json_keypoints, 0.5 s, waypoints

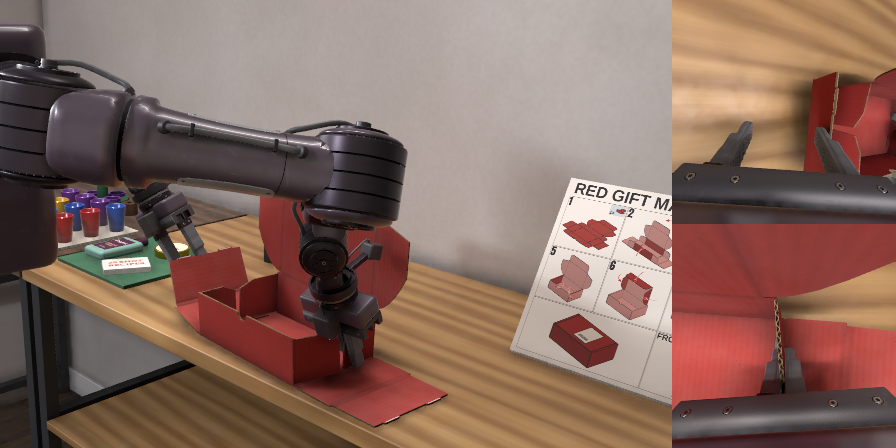R 556 -134 18, 38 8 -92, 20 -98 0, 2. L 507 260 73, 31 -42 -85, 5 -89 45, 73. Base. Camera -218 -995 543, 62 74 -26, 77 -64 3
{"right": {"points": [510.3, -143.4, 128.8, 553.3, -122.7, 18.2, 557.8, -144.4, 18.1]}, "left": {"points": [469.9, 310.1, 175.9, 509.5, 218.8, 94.4, 505.0, 301.3, 52.4]}, "base": [0.0, 0.0, 0.000]}

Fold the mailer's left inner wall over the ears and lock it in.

{"right": {"points": [507.5, -142.7, 117.8, 553.3, -123.2, 8.2, 557.4, -143.1, 8.2]}, "left": {"points": [474.9, 244.3, 211.6, 514.1, 147.5, 132.7, 509.7, 240.7, 85.5]}, "base": [0.0, 0.3, 0.001]}
